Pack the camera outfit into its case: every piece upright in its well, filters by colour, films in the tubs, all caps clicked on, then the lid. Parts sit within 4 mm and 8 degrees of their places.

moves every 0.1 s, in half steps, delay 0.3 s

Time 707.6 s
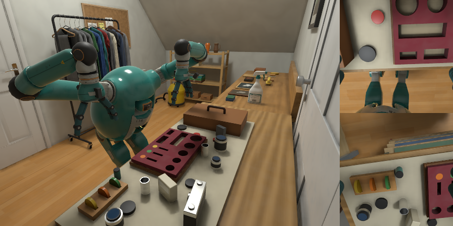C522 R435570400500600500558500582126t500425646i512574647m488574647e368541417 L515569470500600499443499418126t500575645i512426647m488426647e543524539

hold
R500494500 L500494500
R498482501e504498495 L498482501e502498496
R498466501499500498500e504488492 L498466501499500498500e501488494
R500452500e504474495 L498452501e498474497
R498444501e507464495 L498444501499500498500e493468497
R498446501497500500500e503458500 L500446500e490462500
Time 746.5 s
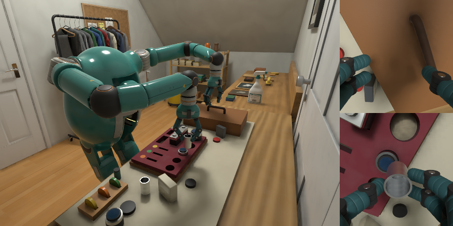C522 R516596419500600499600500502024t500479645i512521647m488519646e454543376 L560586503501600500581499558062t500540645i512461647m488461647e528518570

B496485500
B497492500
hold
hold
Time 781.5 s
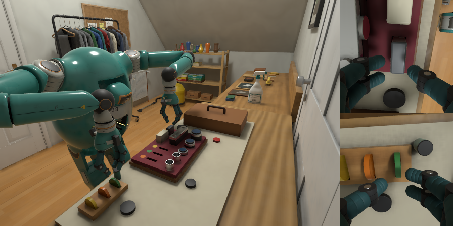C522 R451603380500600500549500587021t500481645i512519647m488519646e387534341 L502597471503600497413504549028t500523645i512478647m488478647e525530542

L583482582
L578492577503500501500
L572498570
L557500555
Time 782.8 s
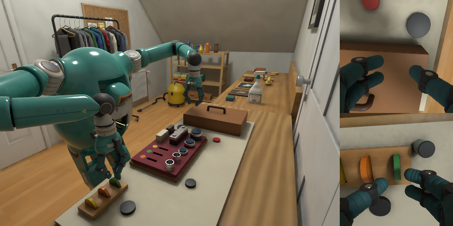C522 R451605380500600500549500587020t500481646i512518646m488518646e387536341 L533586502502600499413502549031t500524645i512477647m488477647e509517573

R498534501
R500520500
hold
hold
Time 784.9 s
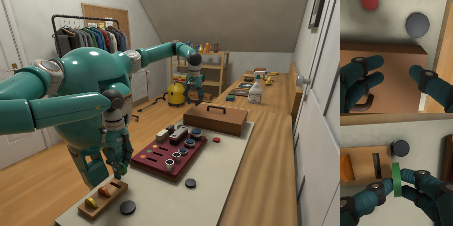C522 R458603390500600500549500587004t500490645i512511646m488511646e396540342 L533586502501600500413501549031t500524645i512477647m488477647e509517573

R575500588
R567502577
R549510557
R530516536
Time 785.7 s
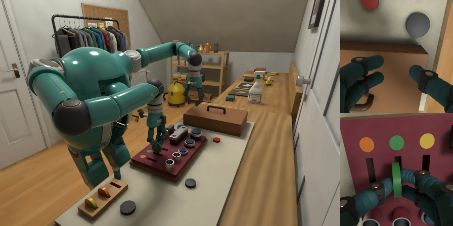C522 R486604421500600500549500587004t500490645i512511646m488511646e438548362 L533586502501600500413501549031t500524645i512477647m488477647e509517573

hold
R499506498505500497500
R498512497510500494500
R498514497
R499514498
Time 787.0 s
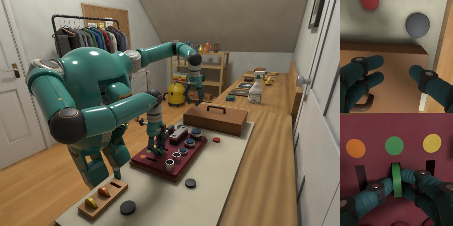C522 R486612421503600505548495587004t500490645i512511646m488511646e435554361 L533586502501600500413501549031t500524645i512477647m488477647e509517573

Rt500502499i500498499m500498499
Rt500499500i500501500m500501500
R500500500t500498500i500502500m500502500
R499482498t500496500i500503500m500503500
R496462493t500495500i500504499m500504499
R474462466t500494500i500504500m500504500
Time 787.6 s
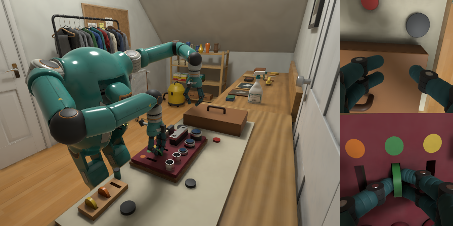C522 R486612421503600505548495587006t500489645i512512647m488512647e435554361 L533586502501600500413501549031t500524645i512477647m488477647e509517573

R449476439
R434488420498500501500
R428494410497500502500i500501500
R427498408498500504500t500499500m500501500e396466451
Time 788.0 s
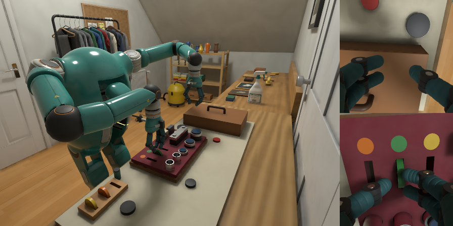C522 R483606418503600504548495587014t500484645i512516646m488516646e432550358 L533586502501600500413501549031t500524645i512477647m488477647e509517573

R428500410498500504500
R428500410
R426500411497500502500
R432500417
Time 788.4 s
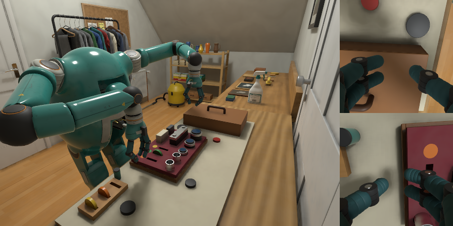C522 R468605399502600503549496587019t500482645i512517647m488517647e411545346 L533586502501600500413501549031t500524645i512477647m488477647e509517573

R440500426
R454500443499500503500
R469500458
R485500478498500501500
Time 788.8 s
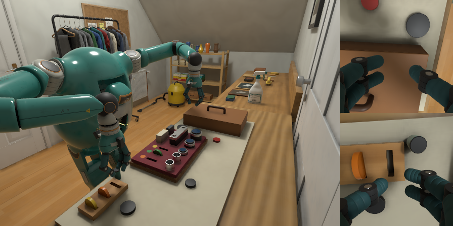C522 R452605379501600501549498587019t500481645i512518646m488518647e387536341 L533586502501600500413501549031t500524645i512477647m488477647e509517573

R494500494
hold
R500500500
R500504500
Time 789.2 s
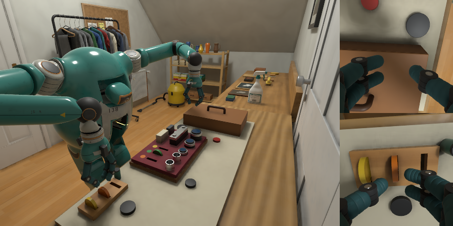C522 R445605370500600501549499587020t500481645i512518646m488518647e377530342 L533586502501600500413501549031t500524645i512477647m488477647e509517573

R500522500
R500542500
R502544499
R500534500
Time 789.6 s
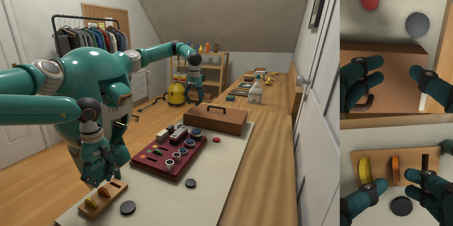C522 R445605370500600500549500587020t500481645i512518646m488518647e377530342 L533586502501600500413501549031t500524645i512477647m488477647e509517573

R500518500
R500506500 L500500500
hold
hold
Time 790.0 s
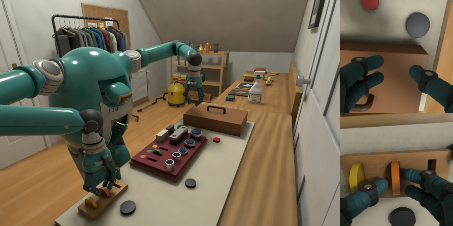C522 R445614370500600500549500587020t500481645i512518646m488518647e378535342 L533586502501600500413501549031t500524645i512477647m488477647e509517573

R500502500t500504500i500495500m500495500
hold
Rm500495500
Rt500504500i500495500m500495500
Rt500504500i500495500m500495500
Ri500495500m500495500
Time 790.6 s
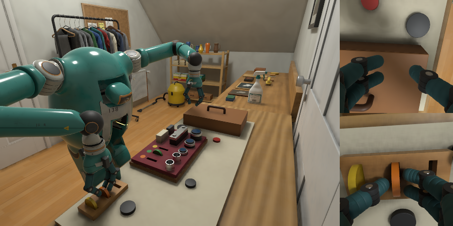C522 R445614370500600500549500587014t500484645i512515647m488515647e378536342 L533586502501600500413501549031t500524645i512477647m488477647e509517573

Rt500499500i500495500m500495500
R500496500t500503499i500498499m500497499
R500478500t500508497i500495498m500495498
R506456506t500512495i500494497m500494497
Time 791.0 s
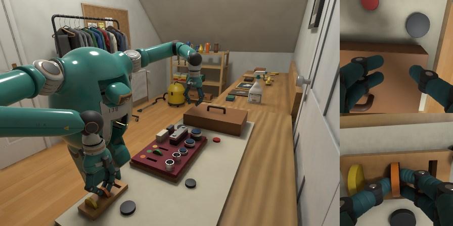C522 R445614370500600500549500587007t500487645i512510647m488511647e378536342 L533586502501600500413501549031t500524645i512477647m488477647e509517573

R528448533
R552452560t500511495i500492496m500492496e571510496
R571466581t500510496e607526502
R582480592e624538512
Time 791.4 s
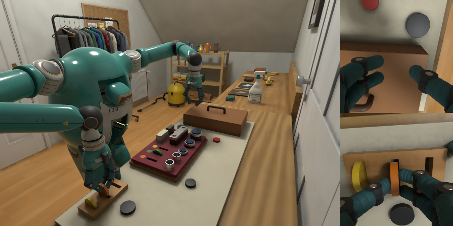C522 R445609370500600500549500587005t500487645i512509647m488509647e378533342 L533586502501600500413501549031t500524645i512477647m488477647e509517573

R584492595e632540526
R581498594
R576502590
R569502581
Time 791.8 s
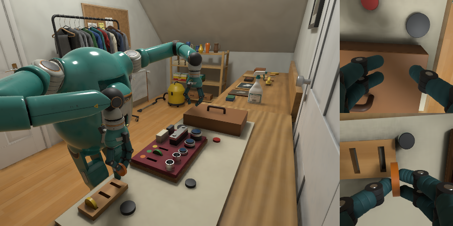C522 R460602387500600500548500587004t500488645i512509646m488509647e399539342 L533586502501600500413501549031t500524645i512477647m488477647e510517573

R550510559
R531516538
R514510517
hold
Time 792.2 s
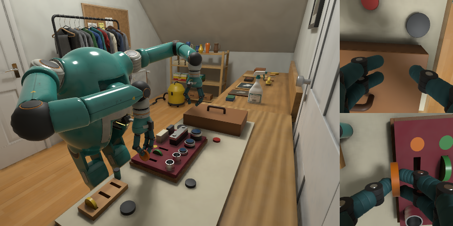C522 R476601407500600500549500587004t500488645i512509646m488509646e425545352 L533586502501600500413501549031t500524645i512477647m488477647e510517573

R500500500
hold
R500502500
R499506498503500498500
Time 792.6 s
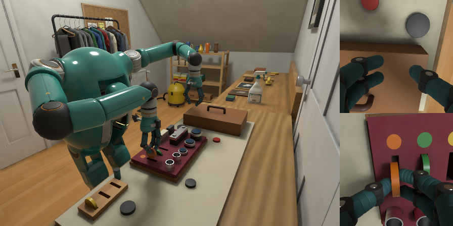C522 R481604412500600500549500587004t500488645i512509646m488509646e430547356 L533586502501600500413501549031t500524645i512477647m488477647e510517573

R499512498507500496500
R500514500
R500516500503500498500
R500522500
R499526498
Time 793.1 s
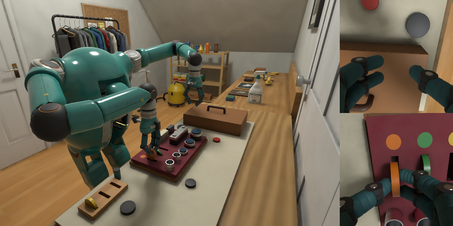C522 R481605412502600502548497587004t500488645i512509646m488509646e428548355 L533586502501600500413501549031t500524645i512477647m488477647e510517573

R498524501
R500520500
R500512500
hold
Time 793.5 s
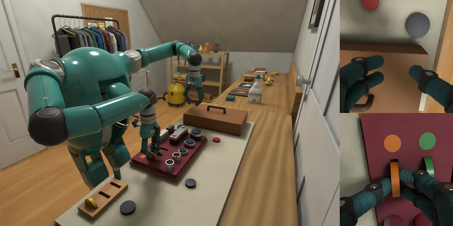C522 R481610412502600504548495587004t500488645i512509646m488509646e427551355 L533586502501600500413501549031t500524645i512477647m488477647e510517573

hold
R500502500t500505498i500496498m500496498
Rt500499500i500499500m500499500
Rt500498500i500501500m500501500
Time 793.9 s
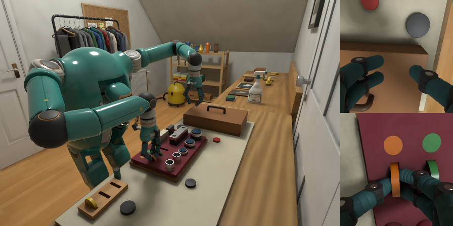C522 R480612412502600504548495587004t500488645i512509646m488509646e427553355 L533586502501600500413501549031t500524645i512477647m488477647e510517573

R500500500t500497500i500503500m500503500
R500482500t500496500i500504500m500504500
R496462493t500494501i500507500m500507500
R474460466498500501500t500496501
R447476436
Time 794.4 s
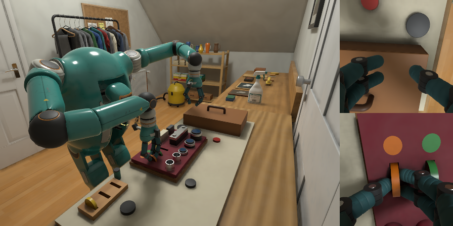C522 R480612412502600504548495587007t500486645i512511647m488511647e427553355 L533586502501600500413501549031t500524645i512477647m488477647e510517573

R432488417498500501500
R425494409
R424496407498500501500
R424498407498500504500e389452475
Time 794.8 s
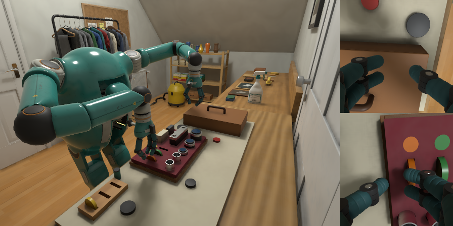C522 R475605404502600503549496587019t500481645i512517647m488517647e419547350 L533586502501600500413501549031t500524645i512477647m488477647e510517573

R426500406e391446486
R427500408498500501500
R430500413498500501500
R437500425497500502500
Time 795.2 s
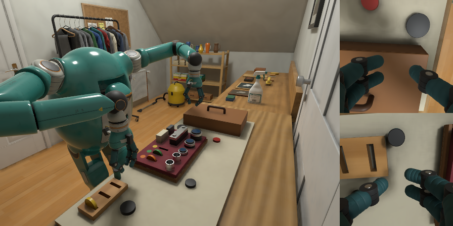C522 R458604384501600502549498587019t500481646i512518647m488518647e395539342 L533586502501600500413501549031t500524645i512477647m488477647e509517573

R452500440
R466500457
R484500479
R496500493
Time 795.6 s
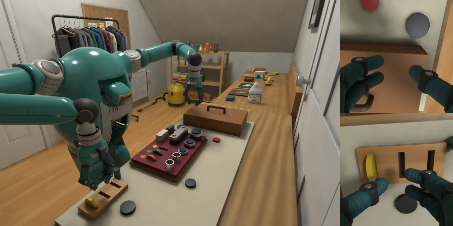C522 R443604365500600501548499587020t500481646i512518647m488518647e373528342 L533586502501600500413501549031t500524645i512477647m488477647e509517573

hold
hold
R500524500
R500544500
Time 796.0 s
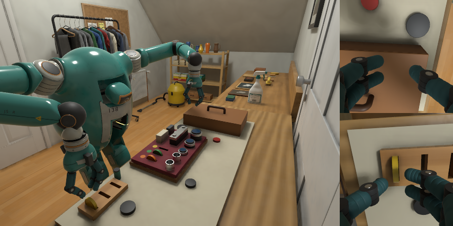C522 R439604359500600500549500587020t500481646i512518647m488518647e368524344 L533586502501600500413501549031t500524645i512477647m488477647e509517573

R500546500
R502534499
R500520500
hold
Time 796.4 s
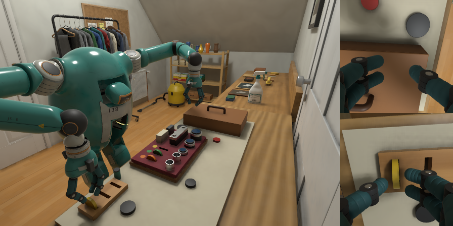C522 R439611359500600500549500587020t500481646i512518647m488518647e369527343 L533586502501600500413501549031t500524645i512477647m488477647e509517573

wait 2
R500502500t500505500i500495500m500494500
hold
Rt500505500i500495500
Rt500505500i500494500m500494500
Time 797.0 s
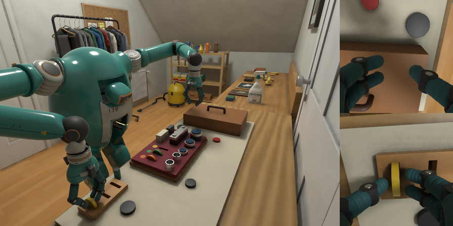C522 R439614359500600500549500587020t500481646i512518647m488518647e370530343 L533586502501600500413501549031t500524645i512477647m488477647e509517573

Rt500505500i500495500m500494500
Rt500505500i500494500m500494500
Rt500503499i500498499m500498499
R500498500t500507496i500495497m500495497
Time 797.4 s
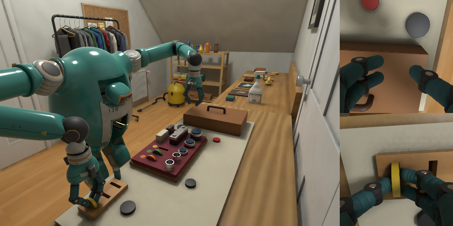C522 R439614359500600500549500587008t500487646i512513647m488512647e370530343 L533586502501600500413501549031t500524645i512477647m488477647e509517573

R500478500t500511495i500492496m500492496
R505454504t500511494m500491496
R520440528t500511495i500491497m500491496
R540438553
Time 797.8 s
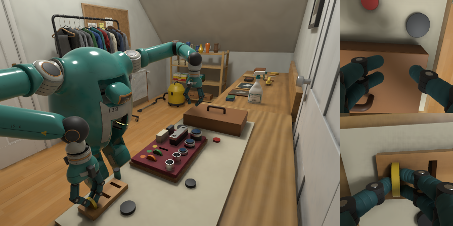C522 R439614359500600500549500587005t500488646i512511647m488510647e370530343 L533586502501600500413501549031t500524645i512477647m488477647e509517573

R557452576501500502500e572520489
R569472590e600536489
R573486596
R573494601
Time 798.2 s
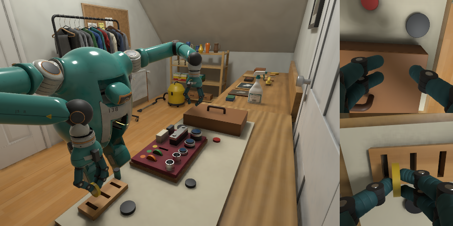C522 R443602365500600500549500587004t500489645i512510647m488510647e373527343 L533586502501600500413501549031t500524645i512477647m488477647e509517573

R575496600
R576500602
R575500600
R573500601
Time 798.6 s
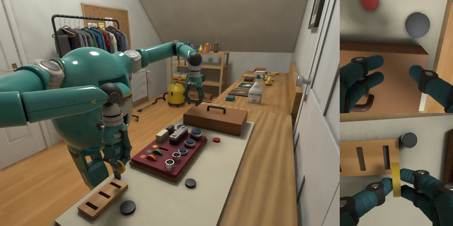C522 R458598386499600500549500587004t500489645i512510647m488510647e397537342 L533586502501600500413501549031t500524645i512477647m488477647e510517573

R573500601
R572500599
R569502594e590502573
R560508581
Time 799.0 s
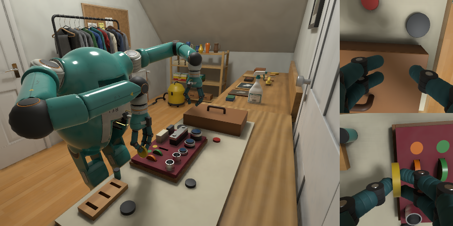C522 R475598408499600500549501587004t500489645i512510647m488510647e425544352 L533586502501600500413501549031t500524645i512477647m488477647e510517573

R538522550501500497500
R516534521
R502526503
R500508500
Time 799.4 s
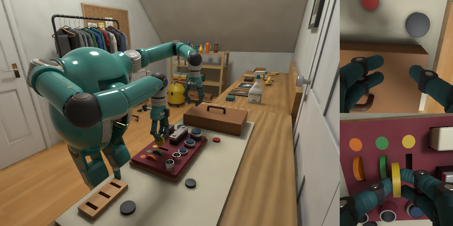C522 R490599428499600499549501587004t500489645i512510647m488510647e445545368 L533586502501600500413501549031t500524645i512477647m488477647e510517573

hold
R500500500
R500502500502500499500
R497506499507498496500
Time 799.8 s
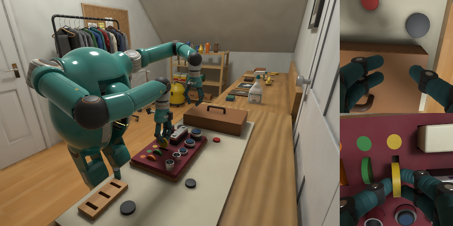C522 R492603431500600500548500587004t500489645i512510647m488510647e447548371 L533586502501600500413501549031t500524645i512477647m488477647e510517573

R496512498510494494500
R498514497507496496500
R500516500
R501522502502500499500
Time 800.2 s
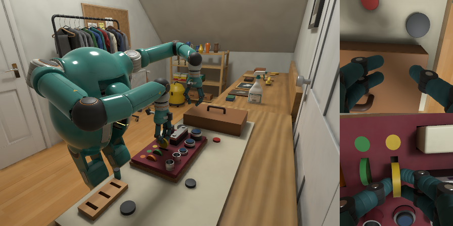C522 R491605431502600503547496588004t500489645i512510647m488510647e446549370 L533586502501600500413501549031t500524645i512477647m488477647e510517573

R500526500
R499524498
R498520501
R500512500
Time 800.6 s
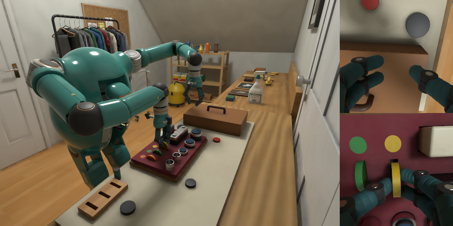C522 R491609431503600506546493588004t500489645i512510647m488510647e443552368 L533586502501600500413501549031t500524645i512477647m488477647e509517573

R500504500
hold
hold
Rt500505498i500495498m500495498
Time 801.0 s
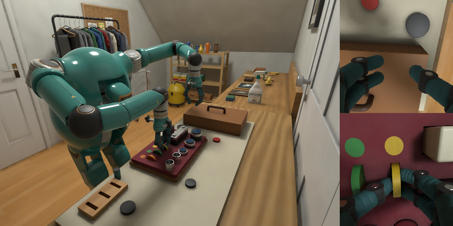C522 R491612431503600506546493588004t500489645i512510647m488510647e443554368 L533586502501600500413501549031t500524645i512477647m488477647e510517573

R500504500t500499500i500499500m500499500
Rt500498500i500502500m500501500
R499500498t500497500i500503500m500503500
R498482497t500496500i500504499m500504499
R492462491t500491500i500508499m500508499
R466462469498500501500
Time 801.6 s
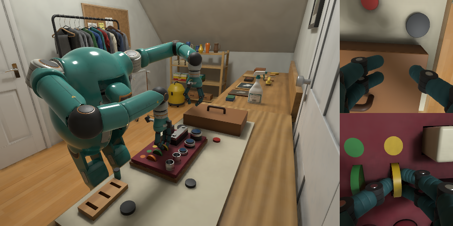C522 R491612431504600506546493588007t500488645i512512647m488512647e443554368 L533586502501600500413501549031t500524645i512477647m488477647e510517573

R433476443497500502500t500495500
R415488427497500502500
R409494421498500504500
R407498417496500505500
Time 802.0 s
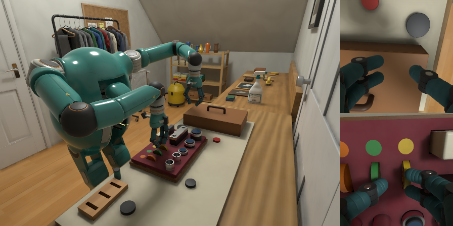C522 R486606426503600505546494588022t500480645i512519646m488519646e440551365 L533586502501600500413501549031t500524645i512477647m488477647e509517573

R408500419
R415500427497500502500e395464456
R422502432496500505500
R440502447
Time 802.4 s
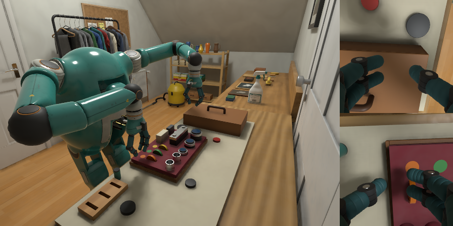C522 R466604408502600502546497589024t500479645i512521646m488520646e420547350 L533586502501600500413501549031t500524645i512477647m488477647e509517573

R461504464
R480504481498500501500
hold
hold
